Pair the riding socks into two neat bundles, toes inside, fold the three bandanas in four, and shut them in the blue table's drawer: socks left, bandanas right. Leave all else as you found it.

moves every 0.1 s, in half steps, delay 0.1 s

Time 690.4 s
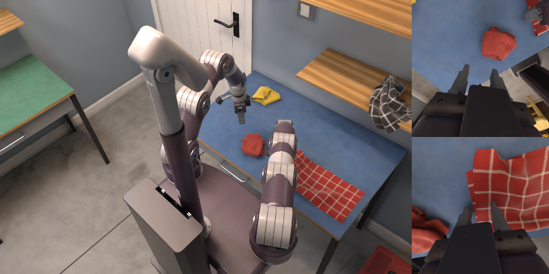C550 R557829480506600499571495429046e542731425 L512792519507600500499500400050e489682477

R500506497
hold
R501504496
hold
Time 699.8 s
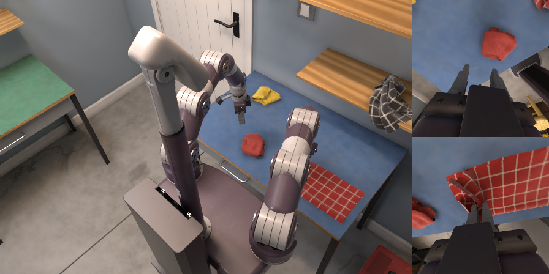C550 R571808466503600501571499429013e552700420 L512792518507600500499500400050e489682477

R472526526497500497500
R471530527497500497500
R473532524
R476534521501500499500
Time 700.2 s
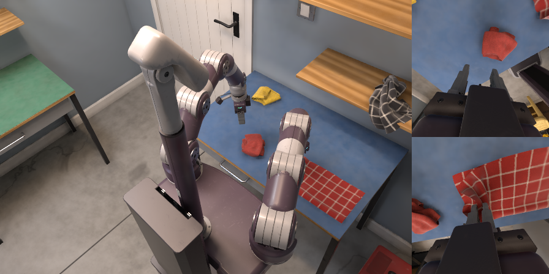C550 R565814472506600498571495429013e547710424 L512792519507600500499500400050e489682477

R479536519501500499500
R482536516
R485536513
R489528509
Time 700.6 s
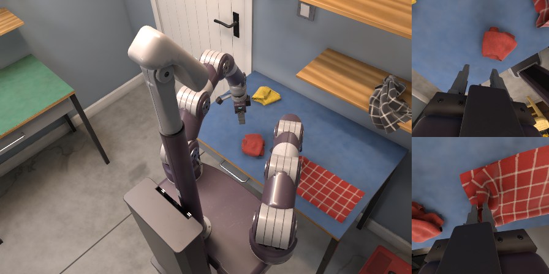C550 R561822476506600498570494429013e544720425 L512792518507600500499500400050e489682477

R494518503
R497508500
hold
hold
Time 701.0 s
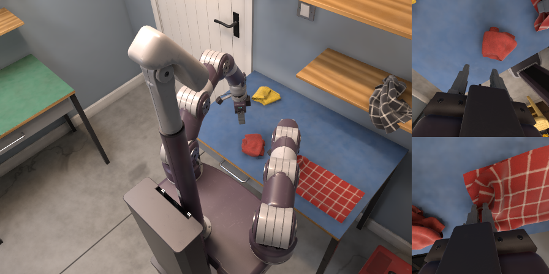C550 R560826477506600499570495429013e544724425 L512792518507600500499500400050e489682477

hold
R497498500500500500514
R493498504
R489498509
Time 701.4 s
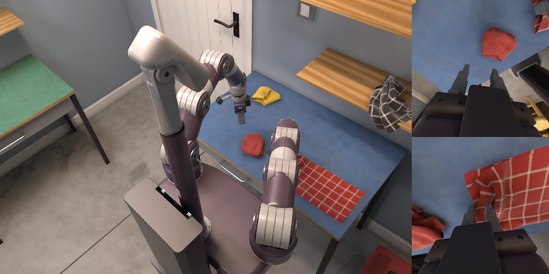C550 R559826478506600499570495429027e543725425 L512792518507600500499500400050e489682477

R486496511
R485500513
R483502517
R479506519
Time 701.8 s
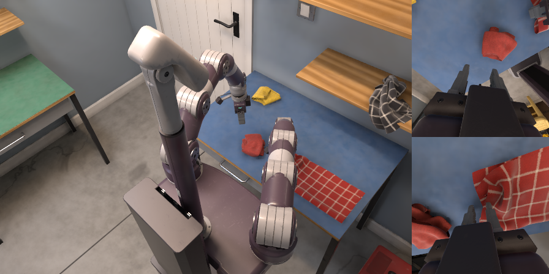C550 R556826482506600498570494429027e541730426 L512792519507600500499500400050e489682477

R478506517
R485504510
hold
hold
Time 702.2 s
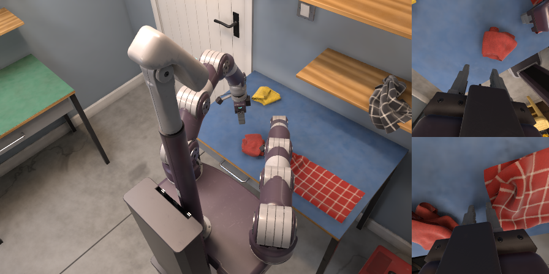C550 R552827485507600499570494429027e538737425 L512792519507600500499500400050e489682477

hold
hold
hold
R501482496500500500506
R503466491500500500514
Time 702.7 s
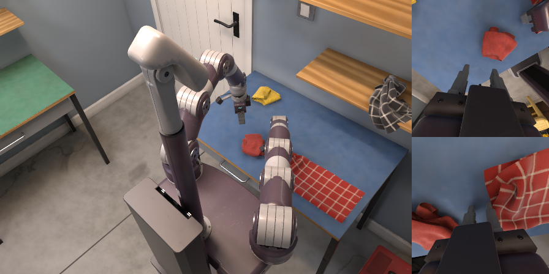C550 R553826484506600499570494429033e539735425 L512792519507600500499500400050e489682477

R507462490499500499500
R510468484496500496508
R515474479493500493500
R518478476493500493500
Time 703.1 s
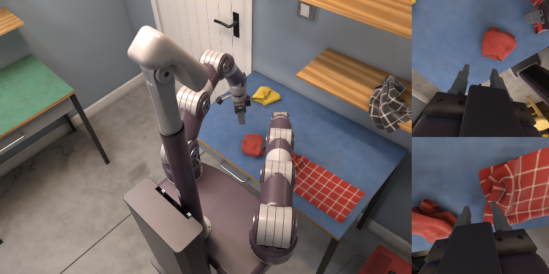C550 R555820482509599496570491430049e539725427 L512792518507600500499500400050e489682477

R513488482
R504494490
hold
hold
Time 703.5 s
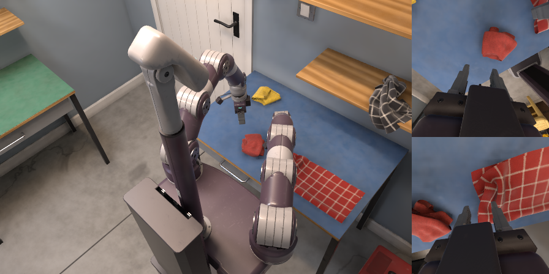C550 R557818480511599494570488430049e540722427 L512792519507600500499500400050e489682477

hold
hold
R497480492501498501500 L500488480500504500503
R496458484503496503500 L500476460500508500496
R494438477504496504500 L498466442500514500500
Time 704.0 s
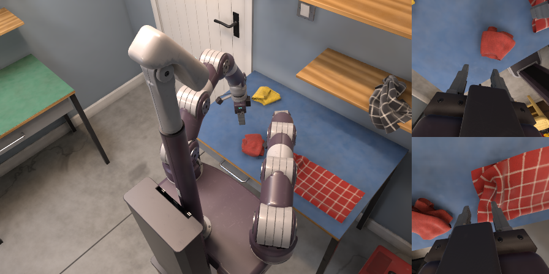C550 R556814479510599496571490431049e540715427 L512790515507600499496500400046e489679475

R494426469504496507504 L497460432500518500497
R497424463504494507500 L499462432500518500500
R500430463504494507500 L502466438500518500500
R503438463504494507500 L505472446500518500500
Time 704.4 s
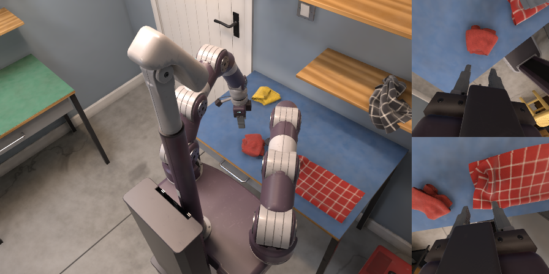C550 R555799472506600500574496433053e541694422 L512782501507600499483500401043e488668466

R504444459504492507500 L510478453500520500496
R505450455501490504500 L514484460499520501500
R509454450500488503503 L517488466500518503500
R514456446499488501500 L517490469500518503500
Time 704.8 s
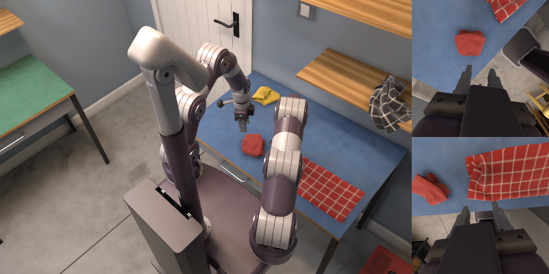C550 R557788463502600503579500439055e543680415 L515779493506600499469501405039e490664460

R516458443499488501495 L515492470499518501500
R519460438499486501500 L517494472500518500500
R525462435499486499500 L517494474501518501497
R529466430499486499500 L515494476501518501507
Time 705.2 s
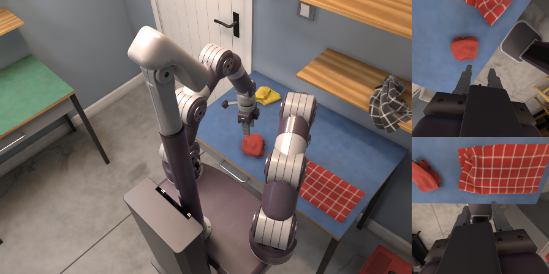C550 R561780451502600503585500447050e545669406 L519778487504600498456500410036e492663457

R532472428499486501500 L514494477500518500500
R531476429499488501500 L511496480500516500500
R528482438499490499500 L510496484500514503500
R521488450499492499500 L507498490501510501500
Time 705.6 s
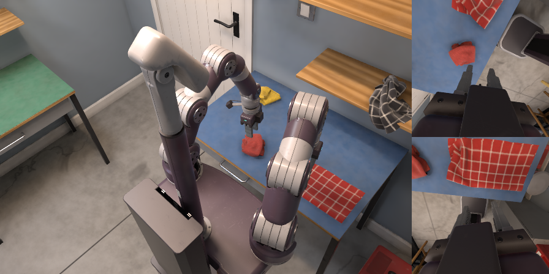C550 R568775436501600503589500455050e549661397 L522777483503600498445500416036e494663454

R515492465 L504498493500506500500
R508496480497498500500 L501498496500504500500
hold
hold
